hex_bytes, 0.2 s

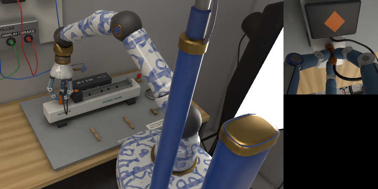R -236 840 1028, -4 97 -22, 0 -22 -97, 9, tips 0 -10 144, 12 6 145, -12 8 144. Base. Camera 1797, 7 61 79, 99 -11 0

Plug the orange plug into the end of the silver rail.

7FE8017FB800800800E8E8007B181385983281C7B682881E800800800
